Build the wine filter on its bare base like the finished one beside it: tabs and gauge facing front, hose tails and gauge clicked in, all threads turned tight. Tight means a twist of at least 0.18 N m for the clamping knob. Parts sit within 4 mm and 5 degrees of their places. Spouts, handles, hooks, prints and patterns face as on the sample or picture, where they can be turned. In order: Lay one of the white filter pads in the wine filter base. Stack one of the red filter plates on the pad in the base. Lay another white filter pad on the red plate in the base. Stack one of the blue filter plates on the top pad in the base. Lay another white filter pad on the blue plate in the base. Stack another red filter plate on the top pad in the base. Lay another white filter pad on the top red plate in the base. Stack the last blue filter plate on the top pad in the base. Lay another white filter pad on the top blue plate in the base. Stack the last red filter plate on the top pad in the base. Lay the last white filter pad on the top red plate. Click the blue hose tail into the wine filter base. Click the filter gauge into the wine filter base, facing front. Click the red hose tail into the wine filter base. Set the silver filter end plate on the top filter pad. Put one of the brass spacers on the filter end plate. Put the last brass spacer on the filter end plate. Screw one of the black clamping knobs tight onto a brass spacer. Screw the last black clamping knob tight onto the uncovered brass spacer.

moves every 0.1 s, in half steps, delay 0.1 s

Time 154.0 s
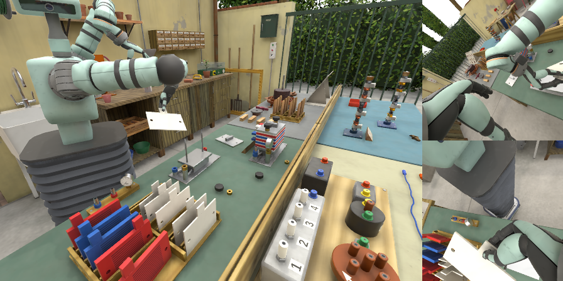C526 R450561453516535408457587525000t513534604i518546606m503546606e467511422 L420521481498600501415499447080t513510603i518411604m503410605e370455533

R525568529479456459500e473492603
R526580519484454457500e472510589
R530586517488456458500e470526582
R530582520491460464500e468540575
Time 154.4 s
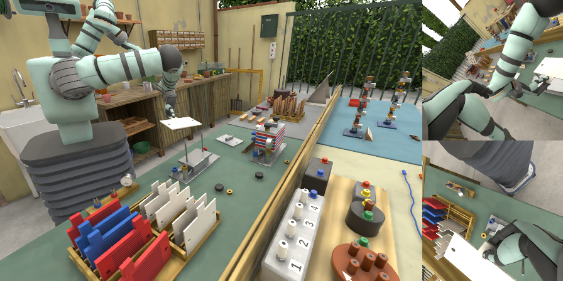C526 R458576460552508415485599500000t513534604i518546606m503546606e460512443 L419521481498600501415499447080t513510603i518411604m503410605e370455533

R523556525494474476500
R515528526498486487500
R506510515
hold
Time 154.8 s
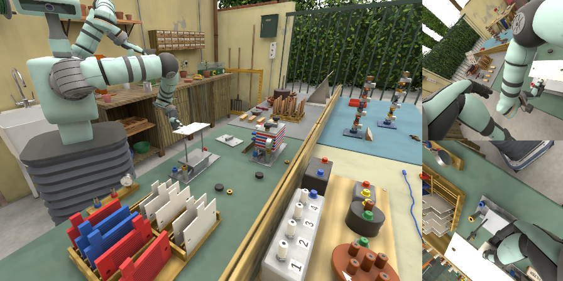C526 R463586465565493424502600493000t513534604i518546606m503546606e456517452 L420521481498600501415499447080t513510603i518411604m503410605e370455533

hold
hold
R498498499
hold
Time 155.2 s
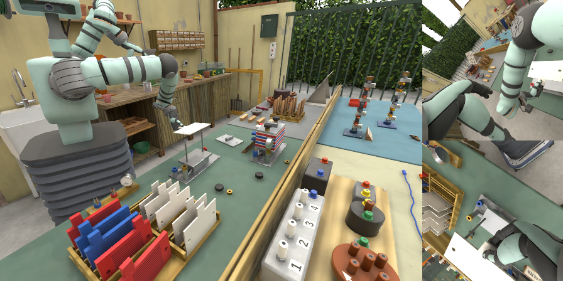C526 R463586466565494424502600494000t513534604i518546606m503546606e456517452 L420521481498600501415499447080t513510603i518411604m503410605e370455533

R498498499
R500500497
hold
hold
hold
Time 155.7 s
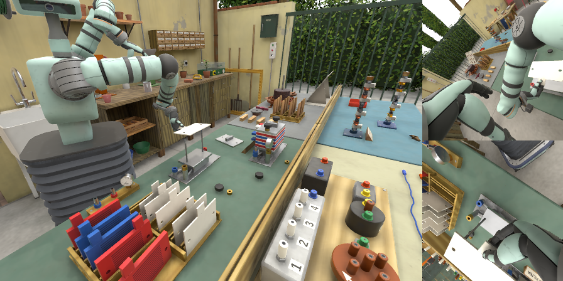C526 R463587465565494424502600494000t513534604i518546606m503546606e456517451 L420521481498600501415499447080t513510603i518411604m503410605e370455533

R497500500505498507500
R497506500512496513500
R498506496514498514500
R498504496511498512500
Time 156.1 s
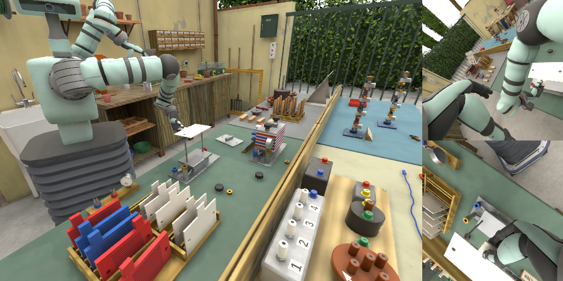C526 R463588465567505425494600501000t513534604i518546606m503546606e459518447 L420521481498600501415499447080t513510603i518411604m503410605e370455533

hold
hold
hold
hold
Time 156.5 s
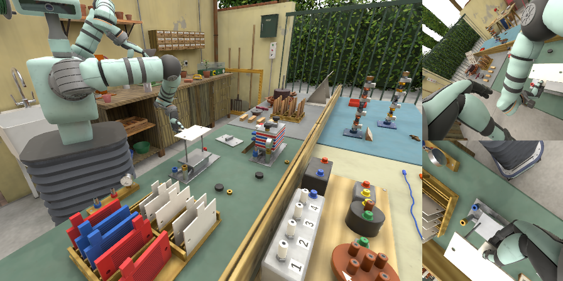C526 R463589465567508426491600503000t513534604i518546606m503546606e460518445 L420521481498600501415499447080t513510603i518411604m503410605e370455533

hold
R498498499500500503500
R498500499
R498504499
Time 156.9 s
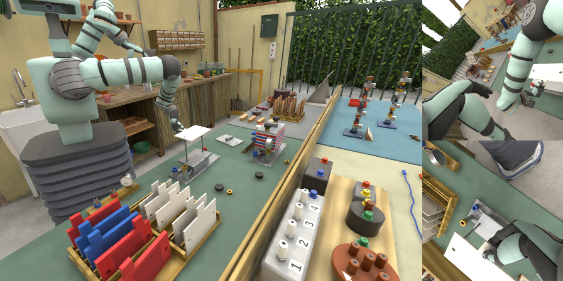C526 R463589465567509426490599503000t513534604i518546606m503546606e460518445 L420521481498600501415499447080t513510603i518411604m503410605e370455533

R498508499
R498514499
R497522500
R497532500
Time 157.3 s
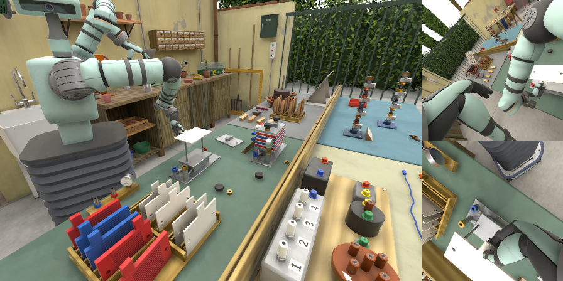C526 R463592465567509426490599503000t513534604i518546606m503546606e460520445 L420521481498600501415499447080t513510603i518411604m503410605e370455533

R498544499
R498562499e487542518
R498576499
R498574499502498501500
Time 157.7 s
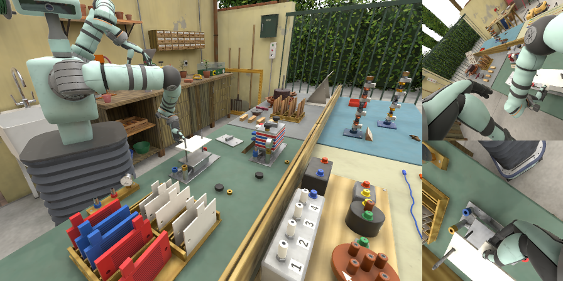C526 R463604465567509426490599503000t513534604i518546606m503546606e458527447 L420521481498600501415499447080t513510603i518411604m503410605e370455533

R497566497503500503500
R497546497505500504500
R498526499
R498512499
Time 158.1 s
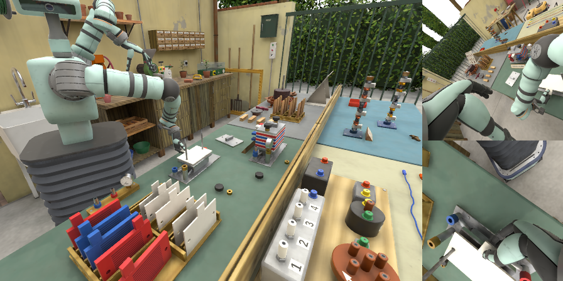C526 R463617465566511426488599505000t513534604i518546606m503546606e456539448 L420521481498600501415499447080t513510603i518411604m503410605e370455533

hold
R497496500
hold
hold
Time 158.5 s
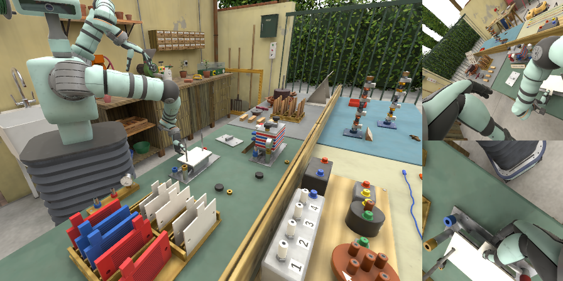C526 R463619465566512426488599505000t513534604i518546606m503546606e455540448 L420521481498600501415499447080t513510603i518411604m503410605e370455533

hold
Rt499500500i500499500m500500499
R497496500t500499500i500499500m500499500
R495496503i500501500m500501500
R492498504t500499500i500502500m500502500
R489498507t500499500i500503500m500503500
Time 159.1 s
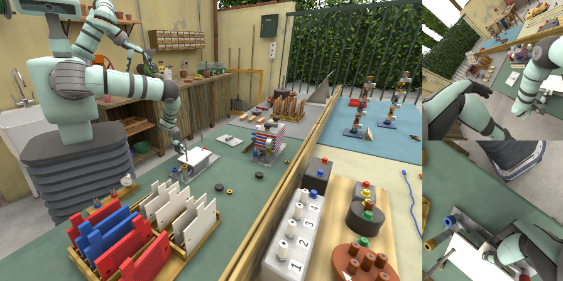C526 R463619465566512426488599505002t513532605i518547606m503546606e455540448 L420521481498600501415499447080t513510603i518411604m503410605e370455533

R484498510t500498500i500503500m500503500
R480496512t500492500i500507500m500508500
R476496513499500502500t500487500i500512499m500512499
R469496518t500484500i500514499m500514499
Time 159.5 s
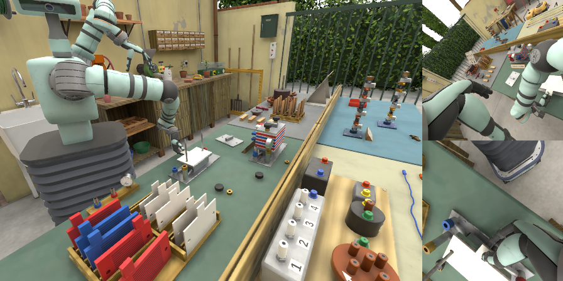C526 R459619468567512426488599505012t513528605i518552606m503552606e453541451 L420521481498600501415499447080t513510603i518411604m503410605e370455533

R464496522502500504500
R458494519509502521500
R453488513516504540500m501502500
R441470505517504554500t500499500
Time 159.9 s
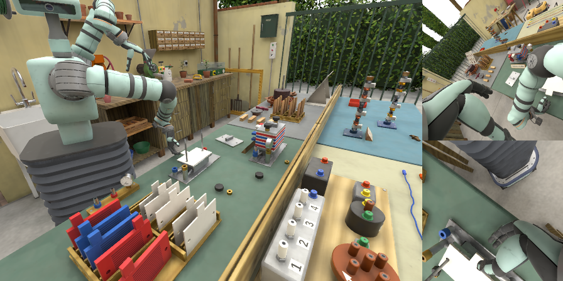C526 R452618472565518426481598507037t513515605i518564605m503564605e452541453 L419521481498600501415499447080t513510603i518411604m503410605e370455533

R432450500517506561500
R437430494514510564500
R451414487510514566500
R472406477507522563500
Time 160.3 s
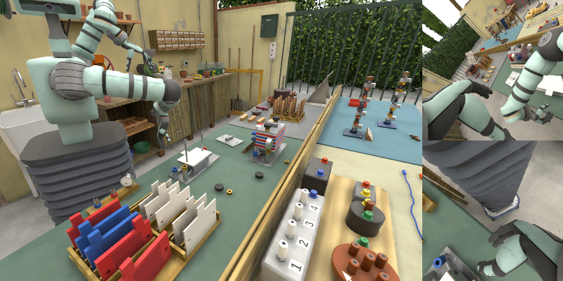C526 R437607472542556428437575522038t512514605i518565605m504564605e462538436 L420521481498600501415499447080t513510603i518411604m503410605e370455533

R493402468505530559500
R513408453506538555500
R530416439510544550500
R540430424511550543500
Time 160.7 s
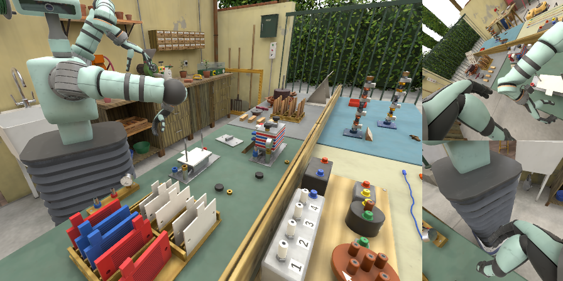C526 R435590466503569428420545540038t512514605i518565605m504564605e466536420 L420521481498600501415499447080t513510603i518411604m503410605e370455533

R542446415512556536500
R542460407515558529500
R537470400516560524500
R528480395517562520500
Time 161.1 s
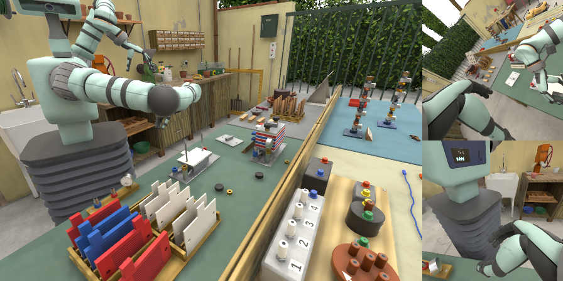C526 R444577446452571449439514578038t512514605i518565605m504564605e460533378 L420521480498600501415499447080t513510603i518411604m503410605e370455533

R522490393518562515500
R512498390518562513500
R502502389518562510500
R493504390516562509500
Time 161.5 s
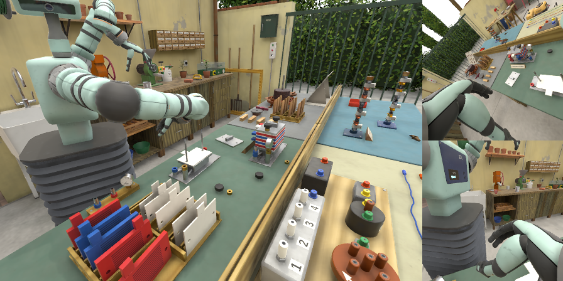C526 R447576424428569490482495598038t512514605i518565605m504565605e440518351 L420521480498600501415499447080t513510603i518411604m503410605e370455533

R485506391515562507500
R477510391513564506500
R470512393513564506500
R464512394512564505500
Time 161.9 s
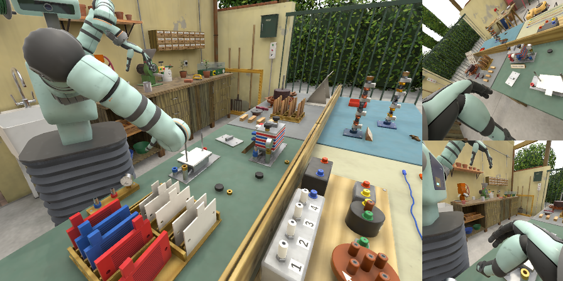C526 R444579400431564533531484594038t512514605i518565605m504565605e428496349 L420521481498600501415499447080t513510603i518411604m503410605e370455533

R459512397509564505500
R450512401506564505500
R443512403503566505500
R440510410500566506500
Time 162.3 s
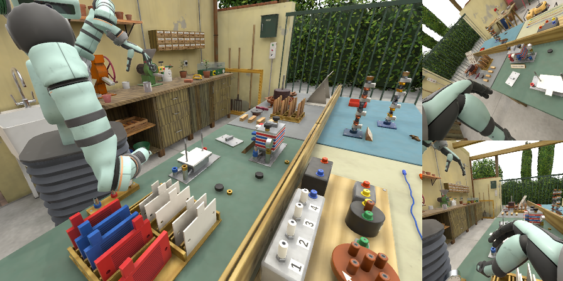C526 R435582378455560566573482566038t512514605i518565605m504565605e426493349 L420521480498600501415499447080t513510603i518411604m503410605e370455533

R436510417499564507500
R435510425495564509500
R436510433492564509500
R438510443488564511500
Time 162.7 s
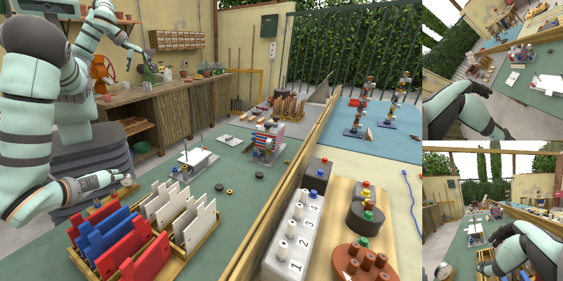C526 R423584359489562578596488523038t512514605i518565605m504565605e425500345 L420521480498600501415499447080t513510603i518411604m503410605e370455533

R441510453486564514500
R447512463481562516500
R455512473477560515500
R466514484473556516500
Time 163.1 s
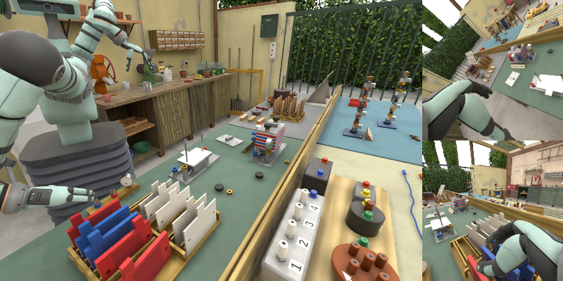C526 R412587348518572567597498477038t512514605i518565605m504565605e422504342 L419521480498600501415499447080t513510603i518411604m503410605e370455533

R477514493472550518500
R486512498477536512500
R493508502485522508500
R497502503493512505500
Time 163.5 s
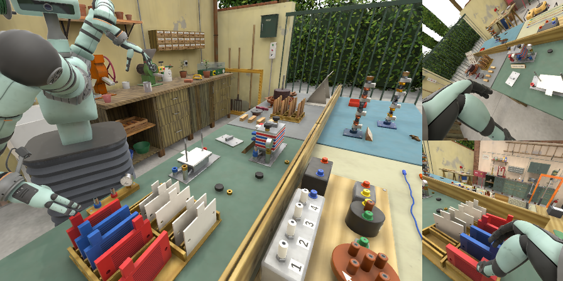C526 R408591345528585546585500448038t512514605i518565605m504565605e422503342 L419521480498600501415499447080t513510603i518411604m503410605e370455533

hold
R499498502
hold
hold
hold
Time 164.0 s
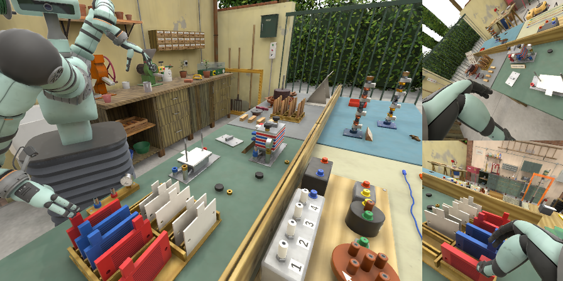C526 R407592345528586542582500443038t512514605i518565605m504565605e422502343 L419521480498600501415499447080t513510603i518411604m503410605e370455533

hold
R499496504
hold
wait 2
R497510500t500506500i500496500m500495500
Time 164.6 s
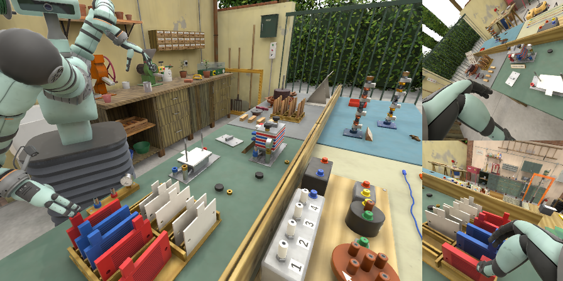C526 R407591346528586542582500443038t512514605i518565605m504565605e422502343 L420521480498600501415499447080t513510603i518411604m503410605e370455533

R496522499498500499500
R497532497i500496500m500495500
R496538499t500504499m500499500
R497536500t501516496i499490498m500495498
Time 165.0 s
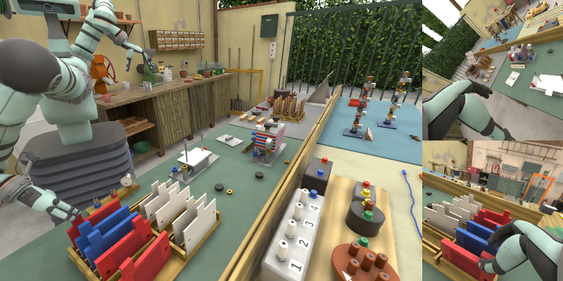C526 R407596345529586541582499443029t513519605i518561605m504560605e421507341 L419521480498600501415499447080t513510603i518411604m503410605e370455533

R499526502t500502500i500499500m500499500
R499512502t501511497i500493499m500495499
Rt500492502i500503501m500502501
Ri500502501
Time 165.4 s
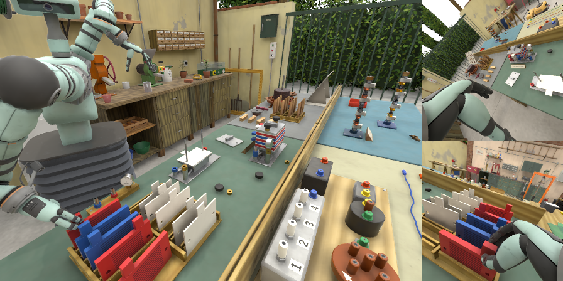C526 R407603345529586541582499443015t513528603i518555604m504556605e420512339 L419521480498600501415499447080t513510603i518411604m503410605e370455533

hold
hold
Rt500499500
Rt501514499i500490500m500488500
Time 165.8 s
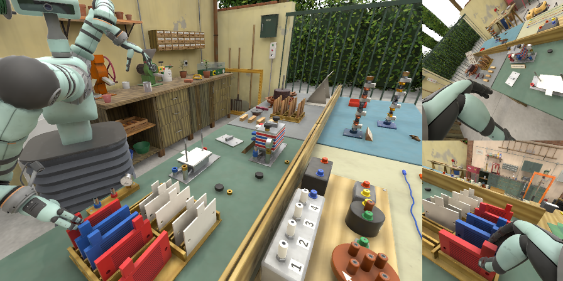C526 R407603345529587541582500443026t513520605i518558605m504559605e420512339 L419521480498600501415499447080t513510603i518411604m503410605e370455533

hold
Ri500490500m500489500
Rt501507499i500494499m500493499
Rt501511498i500490498m500490498
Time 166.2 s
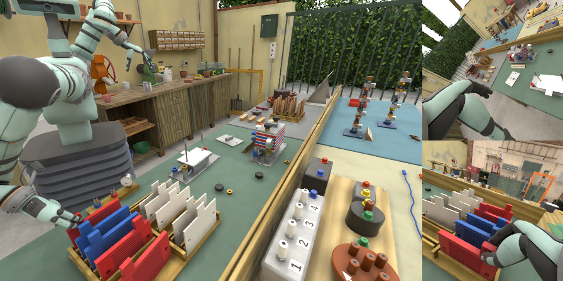C526 R407603345529587541582499443008t514529605i518550606m504550607e420512339 L419521480498600501415499447080t513510603i518411604m503410605e370455533

Rt501516496i500487497m500487496
Rt501521494
Rt501526491i498485495
Rt502531487i497486494
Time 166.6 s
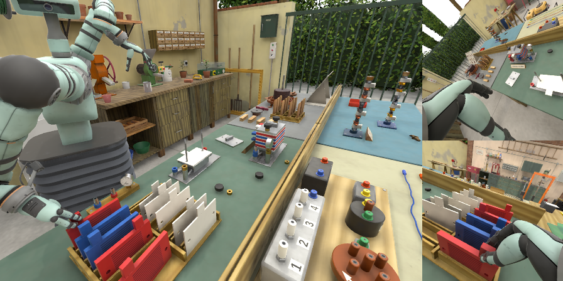C526 R407603345529587541583499444006t513528606i519547607m503547607e420512339 L419521480498600501415499447080t513510603i518411604m503410605e370455533

Rt501531487
hold
hold
hold
R499484502
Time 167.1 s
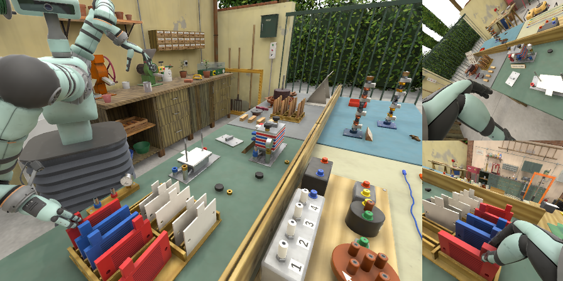C526 R407602345529587541583499444006t512530606i515548607m503548608e420512339 L420521481498600501415499447080t513510603i518411604m503410605e370455533

R499464502
R503438503500494506500
R515416504504486511500
R533418507513472522500
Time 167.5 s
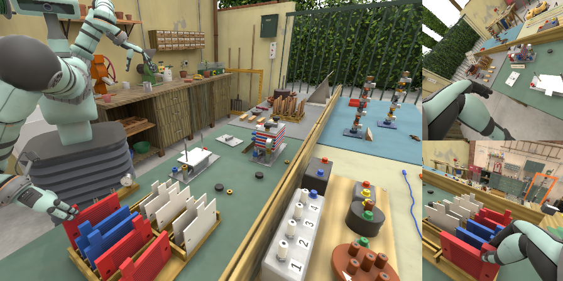C526 R408593345525587542584502446006t512530606i515548607m502548608e422504342 L419521480498600501415499447080t513510603i518411604m503410605e370455533

R551434511523460532500
R558450512527456536500
R556460511530456536500
R557466514533456533500
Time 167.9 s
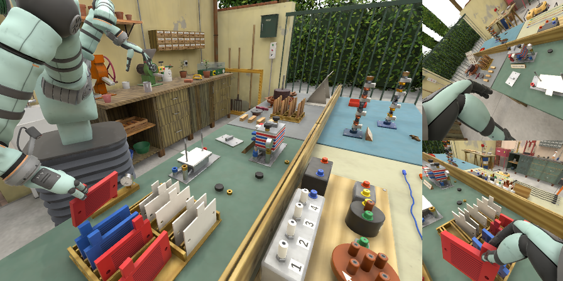C526 R419579349484578561592534481006t512530606i515549607m502548608e429481360 L420521481498600501415499447080t513510603i518411604m503410605e370455533

R555470518534454531500
R553472524535454527500
R552474528535454524500
R553476534537452521500
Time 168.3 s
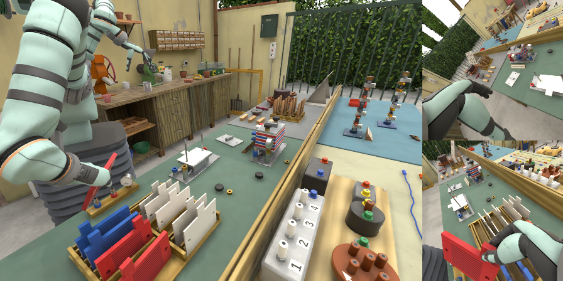C526 R429573353450557566584551519006t512530606i515549607m502548608e431480363 L420521480498600501415499447080t513510603i518411604m503410605e370455533

R552480538538452517500
R550482543538450511500
R551482548538450508500
R552484559538450501500
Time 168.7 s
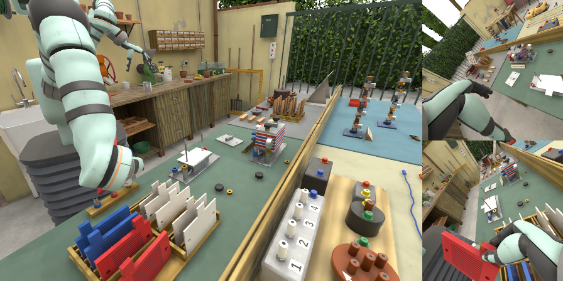C526 R442568362419529551558546567006t512530606i515549607m502548608e431490355 L420521480498600501415499447080t513510603i518411604m503410605e370455533

R551486569536448491500
R551486579532450480500
R549488588527454471500
R541494594516458459500
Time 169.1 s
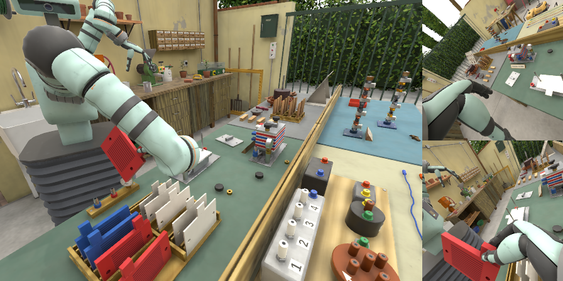C526 R453566376408529526534524591006t512530606i515549607m502548608e431501348 L420521480498600501415499447080t513510603i518411604m503410605e370455533

R532498598507462451500
R525500597497466445500
R518502594488470443500
R510504590481474445500
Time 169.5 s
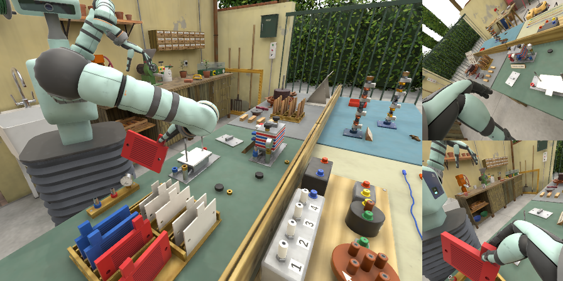C526 R462567398424565498510515598006t512530606i515549607m502548608e433510347 L420521481498600501415499447080t513510603i518411604m503410605e370455533

R506508586475476445500
R501510582471476447500
R498512582467476449500
R498514582463478453500
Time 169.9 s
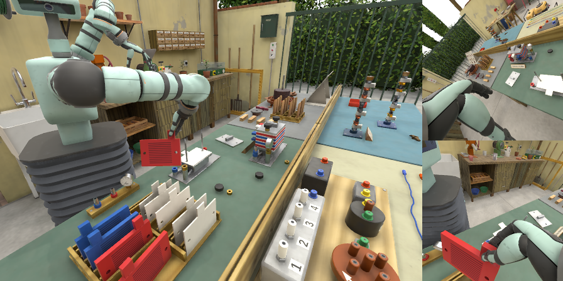C526 R464571416457585468500535594006t512530606i515549607m502548608e440518351 L420521480498600501415499447080t513510603i518411604m503410605e370455533

R500514581461478456500
R498516580457476458500
R495516580454476461500
R494516581452478464500
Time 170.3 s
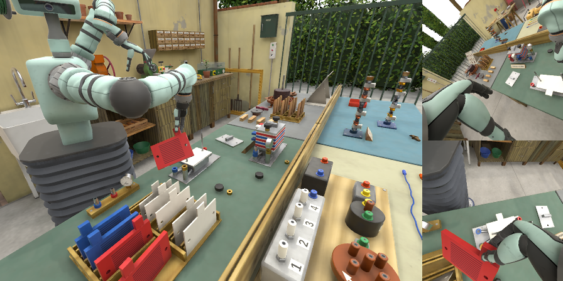C526 R465575432491576436500564576006t513530606i515549607m502548608e458527372 L420521481498600501415499447080t513510603i518411604m503410605e370455533

R496518583449476467500
R496518583447476473500e547470668
R496520583446476478500e524454685
R497520584445476482500e498450692
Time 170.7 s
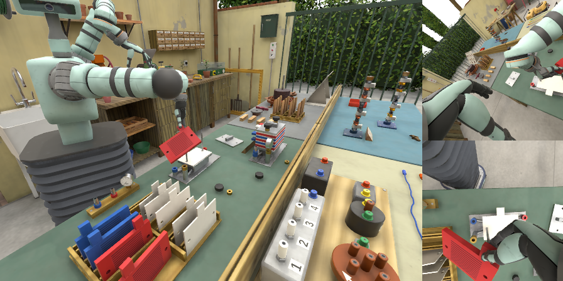C526 R466579450517543411504590544006t513531606i515549607m502548608e468521409 L420521481498600501415499447080t513510603i518411604m503410605e370455533

R500520584443474486500e470462694
R506518586445472493500e442480689
R509514586450474500500
R509506567466478503500
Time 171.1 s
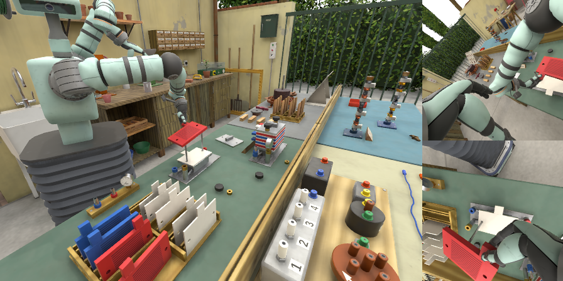C526 R468582467534506406506599509006t513531606i515549607m502548608e462516441 L420521481498600501415499447080t513510603i518411604m503410605e370455533

R509502542482484506500
R504498517493492505500
hold
R500500497502498501500
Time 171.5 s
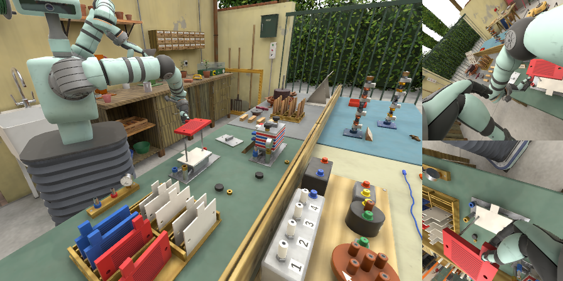C526 R470582475543495410503600496006t513531606i515549607m502548608e452518457 L419521481498600501415499447080t513510603i518411604m503410605e370455533

R498500499
R497500500499498502500
R494512500496498507500
R493524499494496516500
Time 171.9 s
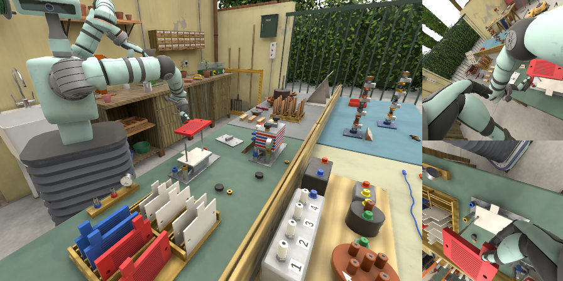C526 R470584475544496410500600495006t513531606i515549607m502548608e452520458 L420521481498600501415499447080t513510603i518411604m503410605e370455533

R494524498496496517500
R496518499497498513500
R496508499
hold
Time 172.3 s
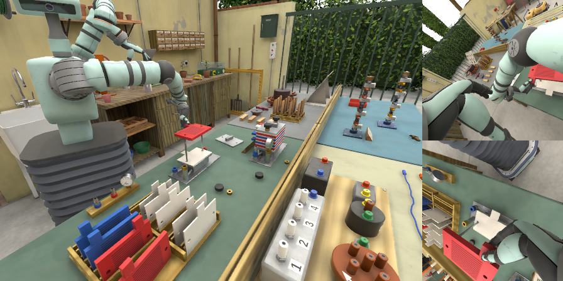C526 R469588475546498411490599493006t513531606i515549607m502548608e451523458 L420521481498600501415499447080t513510603i518411604m503410605e370455533

hold
hold
hold
hold
R498498496
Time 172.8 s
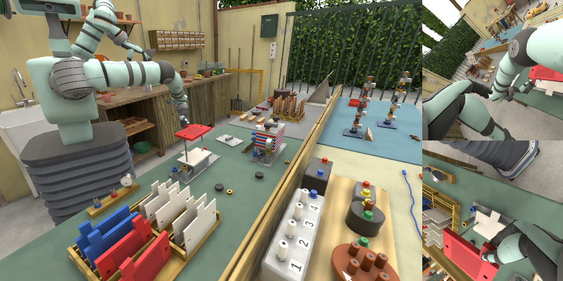C526 R469588475546498411490599493006t513531606i515549607m502548608e451523458 L420521481498600501415499447080t513510603i518411604m503410605e370455533

hold
hold
hold
R498498499500502500500
R498500499
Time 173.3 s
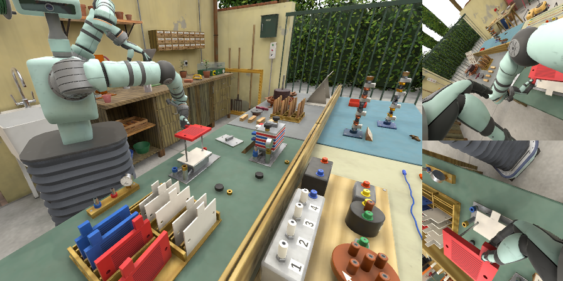C526 R469588475546498411490599493006t513531606i515549607m502548608e451523458 L420521481498600501415499447080t513510603i518411604m503410605e370455533

R497506500500502500500
R497516500
R498530499
R497542497
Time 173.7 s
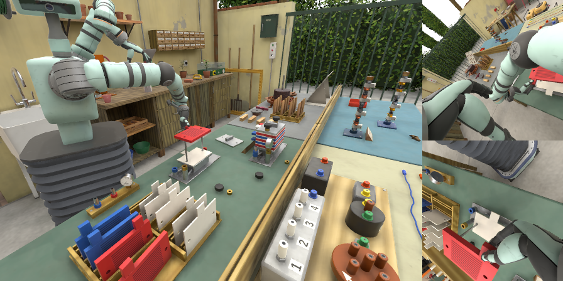C526 R469592475545498411490599493006t513531606i515549607m502548608e450527459 L420521481498600501415499447080t513510603i518411604m503410605e370455533

R498562499
R500578497
R498578499
R498566499503498503500
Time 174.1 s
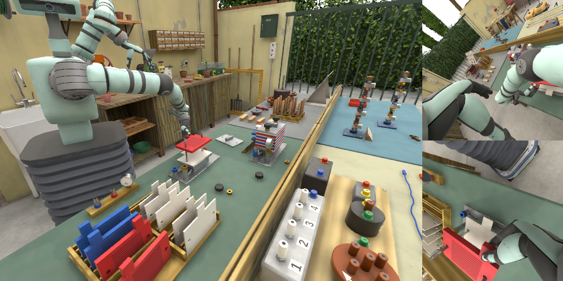C526 R469607475544498410490599493006t513531606i515549607m502548608e445542461 L420521481498600501415499447080t513510603i518411604m503410605e370455533

R497546497
R497528497503500503500
R498512499
hold
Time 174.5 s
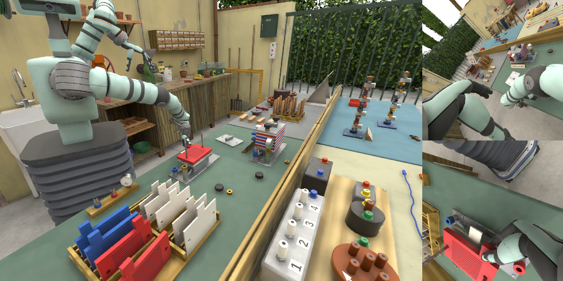C526 R469616475544500410488599494006t513531606i515549607m502548608e442548461 L420521481498600501415499447080t513510603i518411604m503410605e370455533

hold
Rt498504498i501487496m501491496
R496496499t499501500i500496499m500497499
R494496500t500501500i500501500m500501500
